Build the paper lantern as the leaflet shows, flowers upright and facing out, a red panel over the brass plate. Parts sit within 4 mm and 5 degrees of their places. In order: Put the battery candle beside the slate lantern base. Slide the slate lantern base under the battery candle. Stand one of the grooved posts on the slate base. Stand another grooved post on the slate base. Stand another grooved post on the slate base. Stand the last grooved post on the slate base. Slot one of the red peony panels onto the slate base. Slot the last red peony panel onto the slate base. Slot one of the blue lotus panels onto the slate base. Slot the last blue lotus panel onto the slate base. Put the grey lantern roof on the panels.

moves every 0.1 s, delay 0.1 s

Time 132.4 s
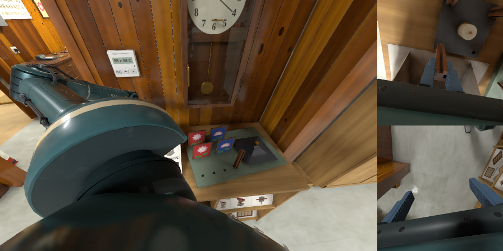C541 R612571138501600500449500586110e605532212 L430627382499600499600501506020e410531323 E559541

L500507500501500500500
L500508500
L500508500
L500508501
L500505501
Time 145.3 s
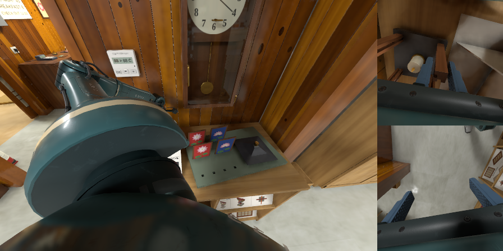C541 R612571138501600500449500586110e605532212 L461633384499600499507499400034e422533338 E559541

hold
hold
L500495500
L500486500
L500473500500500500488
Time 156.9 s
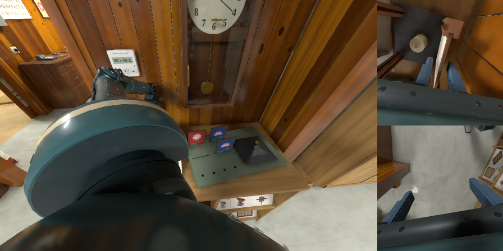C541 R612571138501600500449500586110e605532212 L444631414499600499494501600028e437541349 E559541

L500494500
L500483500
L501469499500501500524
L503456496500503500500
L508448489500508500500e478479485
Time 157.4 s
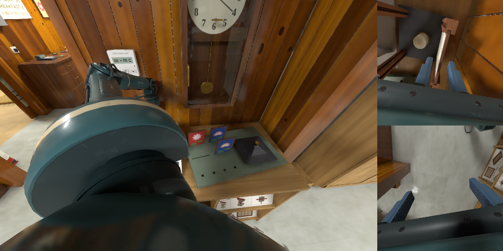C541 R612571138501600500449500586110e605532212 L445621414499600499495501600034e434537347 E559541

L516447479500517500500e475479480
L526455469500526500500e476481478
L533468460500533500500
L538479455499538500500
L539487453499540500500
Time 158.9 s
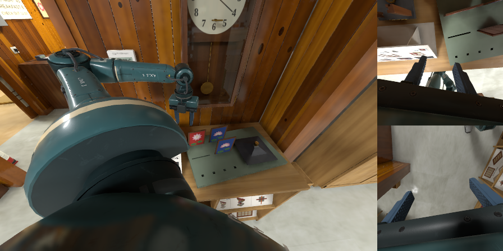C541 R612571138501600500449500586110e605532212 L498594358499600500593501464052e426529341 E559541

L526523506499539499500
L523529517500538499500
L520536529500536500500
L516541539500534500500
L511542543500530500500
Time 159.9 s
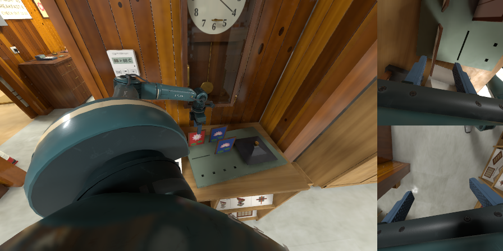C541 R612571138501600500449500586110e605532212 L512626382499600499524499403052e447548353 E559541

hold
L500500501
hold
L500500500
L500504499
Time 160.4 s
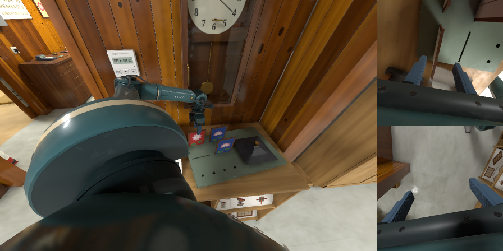C541 R612571138501600500449500586110e605532212 L512627383500600499524500403052e447548353 E559541

L500512500500499501500
L501521500
L500527500
L499528502500500500470
L499523505
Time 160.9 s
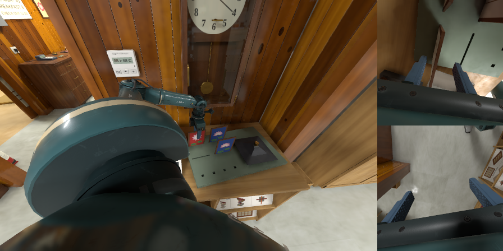C541 R612571138501600500449500586110e605532212 L512636383499600499525500403052e450552353 E559541

L499518506
L498513507e505502501
L498508505
hold
hold
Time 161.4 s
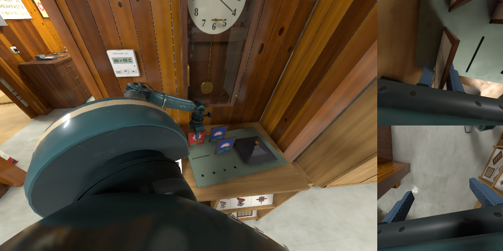C541 R612571138501600500449500586110e605532212 L511644386499600499525500403022e453555354 E559541

L500500500501500500478
hold
L500500500500500500500
hold
hold
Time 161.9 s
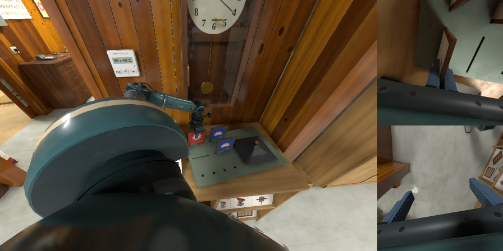C541 R612571138501600500449500586110e605532212 L511644386499600500525500403005e453555354 E559541

hold
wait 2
L500494500
L500489500
L500486499
L501487497
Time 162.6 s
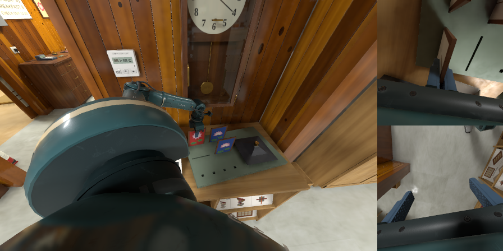C541 R612571138501600500449500586110e605532212 L511641386499600500525500403004e452554354 E559541

L504490486
L506492475
L507481472
L507465475
L504450485
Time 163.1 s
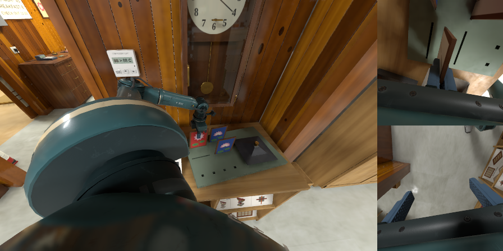C541 R612571138501600500449500586110e605532212 L514632376499600500525500403004e449550353 E559541

L501443494
L500439499
L499439500499500500500
L497438499
L494439499
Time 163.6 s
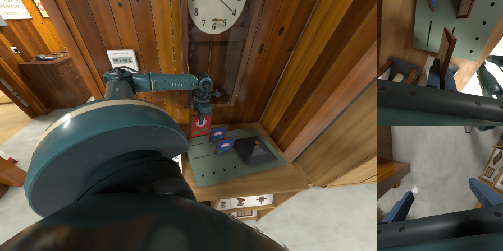C541 R612571138501600500449500586110e605532212 L514597373499600500525500403004e442541352 E559541

L488441497500501500500
L480445495499502500500
L465457492499502500500
L452472491500503501500
L443486495500504501500e455478466
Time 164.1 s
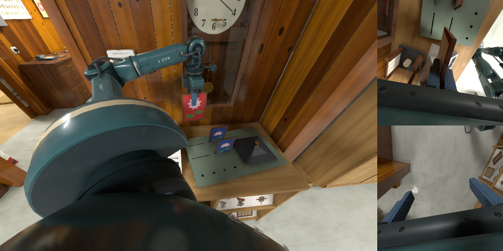C541 R612571138501600500449500586110e605532212 L499572370499600500522500402004e430533345 E559541

L441497501499504500500e456482461
L441506507499504500500e463484461
L441512512500505501500e469489463
L442516516500505501500
L444518519500505500500
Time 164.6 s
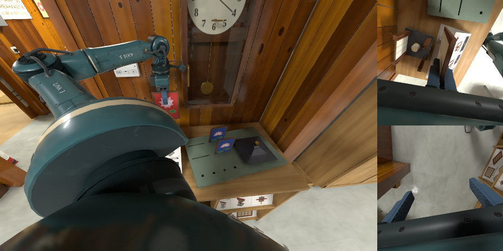C541 R612571138501600500449500586110e605532212 L471575373499600499514499401004e414527328 E559541

L446521520500505500500
L450524520500504501500
L462531516501503501500
L476537511501502501500e498507499
L490532505
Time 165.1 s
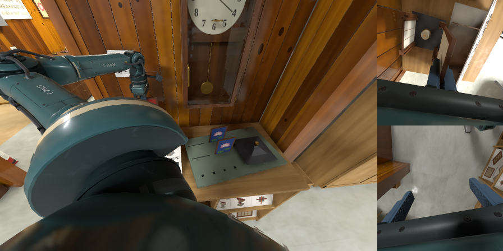C541 R612571138501600500449500586110e605532212 L446589383499600499507499400004e408525319 E559541

L498523502
L500511500
hold
hold
L500500500
hold
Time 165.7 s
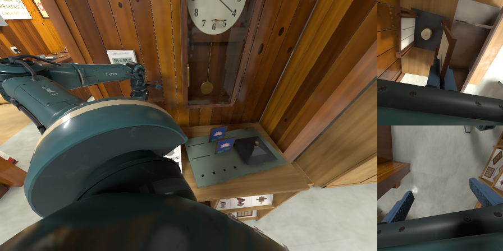C541 R612571138501600500449500586110e605532212 L444597383498600499507499400004e408527320 E559541

L501503500
L501506500
L501508500500501500500
L500509500
L500510500
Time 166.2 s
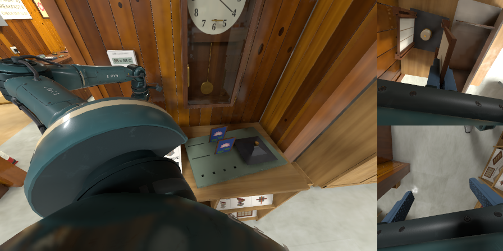C541 R612571138501600500449500586110e605532212 L445600383499600499506499400004e409528321 E559541

L500513500
L500520500500500499500
L499526500
L499531500e502508505
L500534500
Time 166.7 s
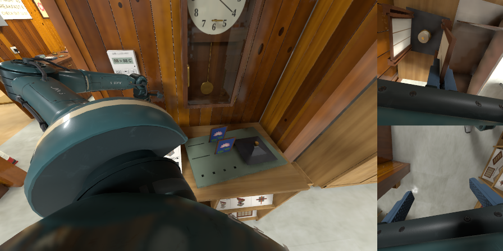C541 R612571138501600500449500586110e605532212 L444610383499600499506499400004e409529322 E559541

L501536500
L500537500
L500537500
L500534500e509510513
L500526500
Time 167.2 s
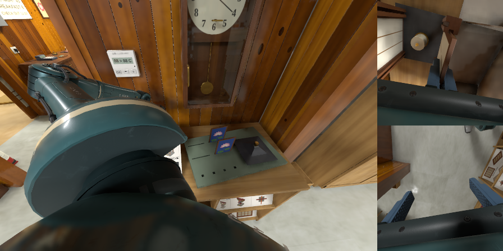C541 R612571138501600500449500586110e605532212 L444632383499600499506499400004e414534330 E559541

L500517500
L500511499
L500508500
L500505500
hold
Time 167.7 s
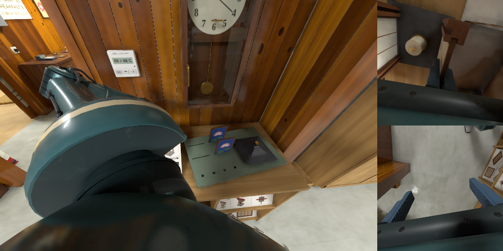C541 R612571138501600500449500586110e605532212 L444638383500600499506499400004e416535333 E559541

hold
L500502500500500500524
hold
hold
hold
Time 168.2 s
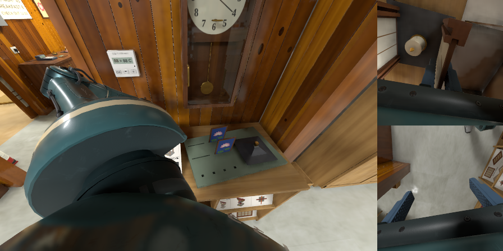C541 R612571138501600500449500586110e605532212 L444638383499600499506499400026e417535333 E559541

hold
hold
L500498500
L500489500
L500478500
L500466500
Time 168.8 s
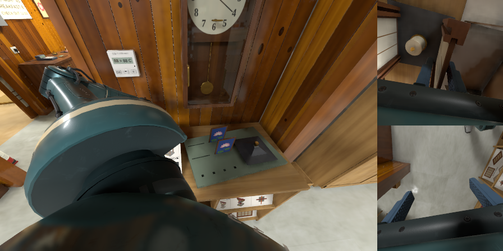C541 R612571138501600500449500586110e605532212 L444636383499600499506499400028e416535332 E559541

L501457499e487492482
L502449498e487492481
L507443498e489490482
L517442495499499500500e494491489
L529448490499498500500e498493495
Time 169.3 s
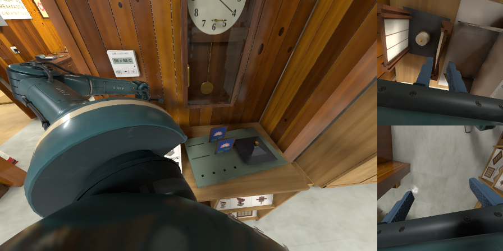C541 R612571138501600500449500586110e605532212 L446612383499600500506500400028e410530323 E559541

L545466486500497500500e504498506
L556483484500497500500e511502517
L563494484499497499500e519505527
L565499486499497499500e525510533
L565500488499497500500e530513536
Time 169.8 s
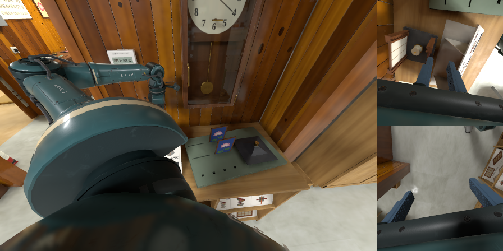C541 R612571138501600500449500586110e605532212 L473595375499600499512499401028e416530332 E559541

L565499491500497500500e536515537
L565500493500497500500
L565500494500497499500
L565500496500497499500
L565499498500497499500
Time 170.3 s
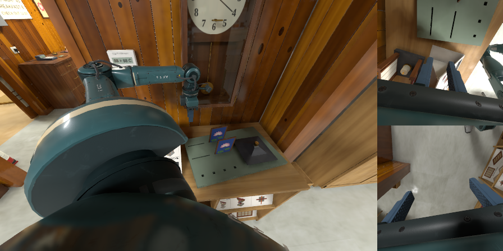C541 R612571138501600500449500586110e605532212 L505596371499600499517499401028e434537347 E559541

L565500499500497500500
L563503500500497500500
L559512501500497499500e555512510
L552523501500497499500e549510505
L539535501501498500500
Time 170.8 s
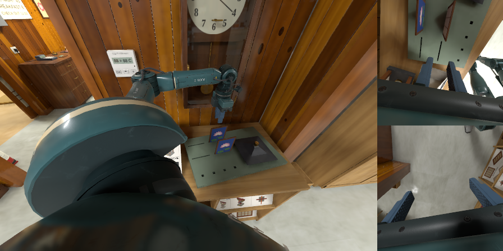C541 R612571138501600500449500586110e605532212 L539598370499600499522499403028e465546358 E559541

L528543501
L516548501
L507546501
L502538501
L500526501
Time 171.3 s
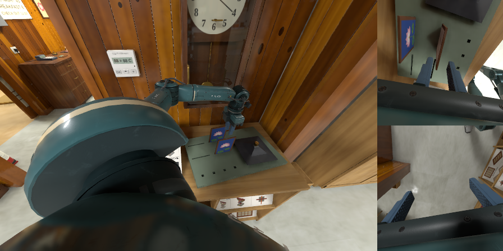C541 R612571138501600500449500586110e605532212 L553622370499600499524499403028e481555356 E559541

L499514501
hold
hold
L500499500500499500500
L500500500
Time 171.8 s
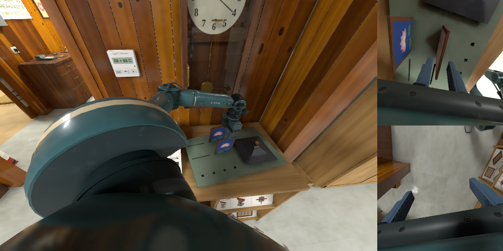C541 R612571138501600500449500586110e605532212 L553627370499600499524500403028e481557356 E559541

hold
hold
hold
L499509500
L499518501500501500500
L499521501
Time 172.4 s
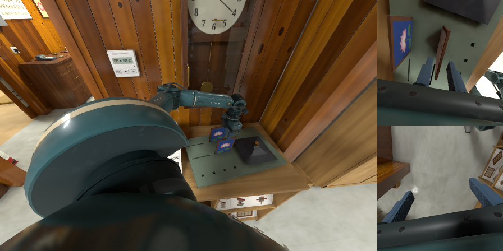C541 R612571138501600500449500586110e605532212 L553628370500600499525500403028e481557356 E559541

L500519500
L500514500
L500509500
hold
hold
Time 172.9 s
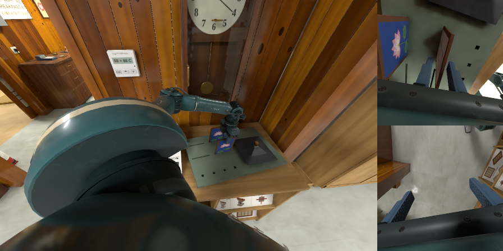C541 R612571138501600500449500586110e605532212 L552637371499600499524499403028e482561355 E559541

hold
L500500500500500500472
hold
hold
hold
hold
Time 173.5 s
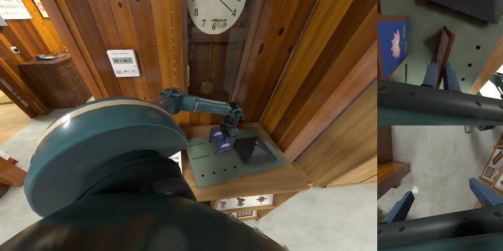C541 R612571138501600500449500586110e605532212 L552637371499600499524499403009e482561355 E559541

hold
hold
hold
L500490500
L500479500
L500467500
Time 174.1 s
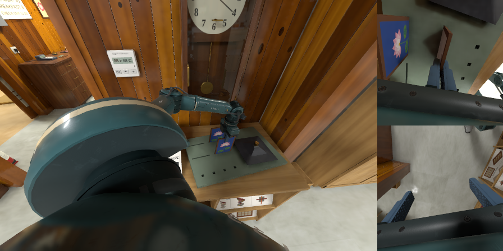C541 R612571138501600500449500586110e605532212 L552633371499600499524500403004e481559356 E559541

L500459499
L498451499500498500500
L494446498500496500500
L487443496500493500500
L480443494500489500500
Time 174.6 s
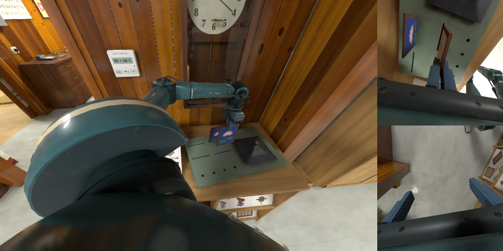C541 R612571138501600500449500586110e605532212 L550606370500600500530500405004e475550358 E559541

L472447491499484500500
L465452489499480501500
L458458487499476501500
L453463486499473500500
L449467488499471500500
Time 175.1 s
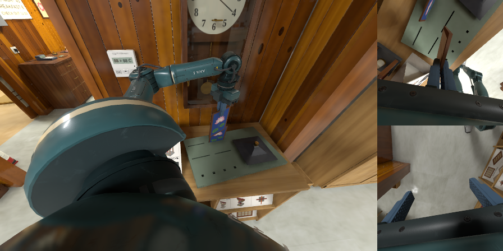C541 R612571138501600500449500586110e605532212 L530581364500600500564500423004e456541356 E559541

L446469491499471501500
L445472496499471501500
L444475501499472501500
L443478509499473500500
L443482517499475500500e462496475
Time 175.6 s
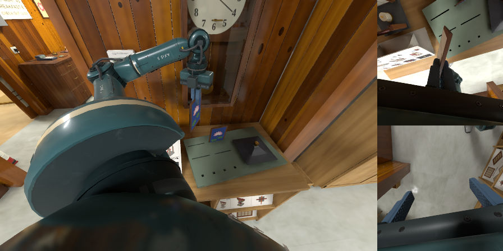C541 R612571138501600500449500586110e605532212 L504568362500600500592500460004e436537349 E559541

L445487525499478501500e469500477
L448492531500482501500e475494478
L451498538500485501500e480483480
L455502543500488500500e487476484
L460508545501491500500e495481492
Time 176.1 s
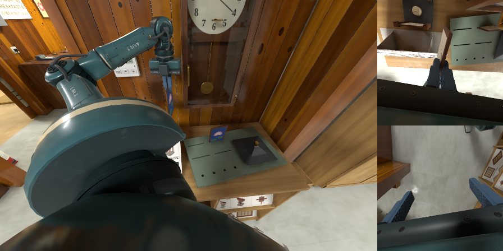C541 R612571138501600500449500586110e605532212 L476563379500600498600500495004e420532336 E559541

L465516544501493500500
L473528537501495500500
L480539528501497501500
L488543517501498501500
L495543509
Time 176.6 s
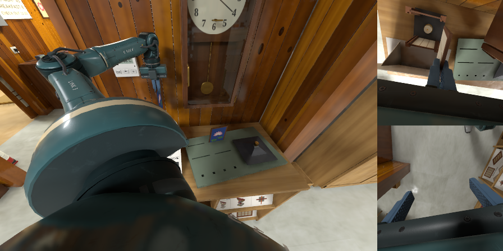C541 R612571138501600500449500586110e605532212 L460576397500600498600500505004e420528335 E559541

L499535504
L500524501
L500513500
hold
hold
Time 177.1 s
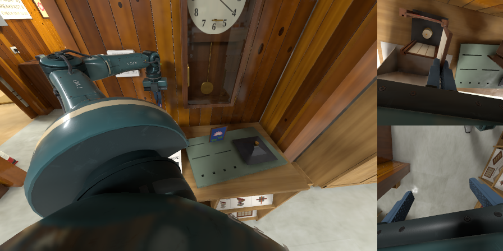C541 R612571138501600500449500586110e605532212 L460590399500600499600500506004e420528335 E559541

hold
L501503499
L501506499500499500500
L501508500
L501508500
L500510500
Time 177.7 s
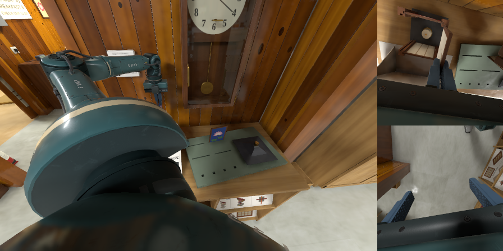C541 R612571138501600500449500586110e605532212 L460593399500600499600500507004e420528336 E559541

L500514500
L500520500
L500526500501500501500
L500531500e503506504
L501535500
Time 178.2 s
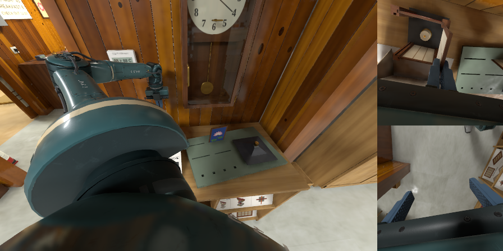C541 R612571138501600500449500586110e605532212 L460605398499600499600501507004e422530337 E559541

L501536500
L500537500
L500536500
L500534500
L499525500
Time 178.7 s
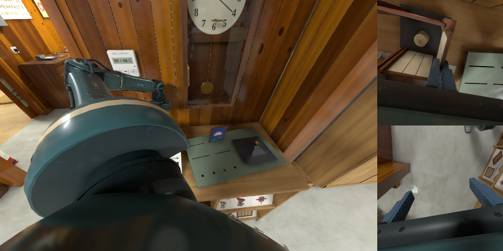C541 R612571138501600500449500586110e605532212 L460625398499600499600501507004e427533342 E559541

L500517500
L500511500
L500508500
L500505500
hold
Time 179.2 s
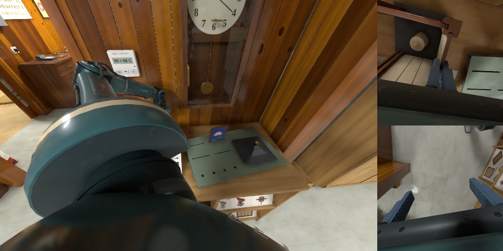C541 R612571138501600500449500586110e605532212 L460631398499600500600501507004e429535344 E559541

hold
hold
L500501500500500500524
hold
hold
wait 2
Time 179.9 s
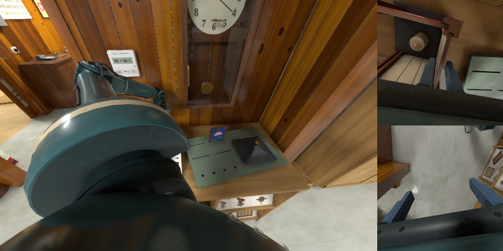C541 R612571138501600500449500586110e605532212 L460631398499600499600501507026e429535344 E559541

hold
L500494500
L500484500
L500470499500501500500
L501456498e484492486
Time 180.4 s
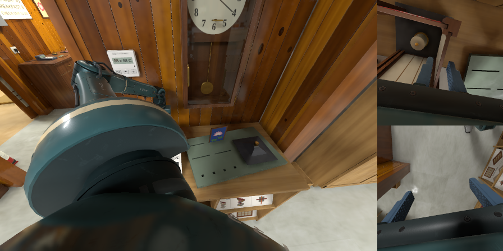C541 R612571138501600500449500586110e605532212 L460626398499600500600501507028e426533342 E559541

L503446493500502500500
L507441486500505500500
L513444476500509500540
L519451466499512500540
L525460457499516501540
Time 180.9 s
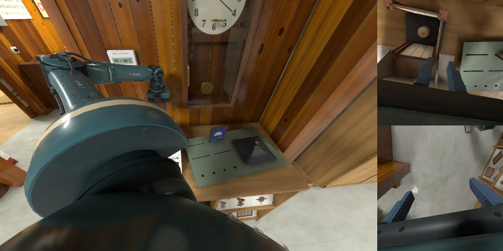C541 R612571138501600500449500586110e605532212 L463600392499600501600501499028e419528334 E559541

L530470452499519501540e491497489
L537480453499523501540e498501498
L546487458499526500540e508506511
L554496468499527501540e521513526
L561504481500528501535
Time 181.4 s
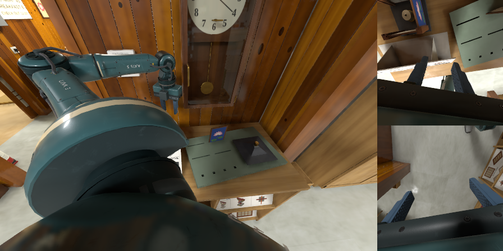C541 R612571138501600500449500586110e605532212 L481585369498600501593502462051e417527331 E559541

L562514495500527501500
L561521507499525500500
L558526516499523500500
L555528522500521500500
L552530526501519500500
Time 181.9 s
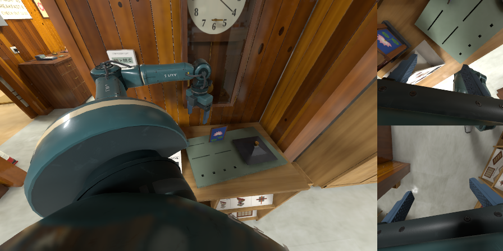C541 R612571138501600500449500586110e605532212 L513592368497600501564503424086e441540351 E559541

L550531528501518499500e551521513
L548532529501517499500
L547533530501517500500
L540537525501515500500
L530541519502511499500
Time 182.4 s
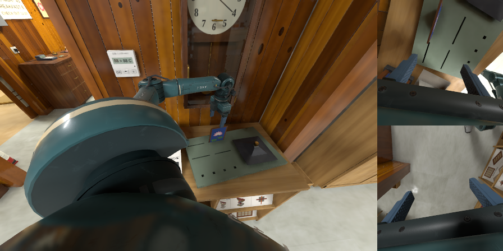C541 R612571138501600500449500586110e605532212 L542611384498600502533503405086e474554357 E559541

L517540513502506499500
L507532507
L501520503
hold
L500501501500500500500
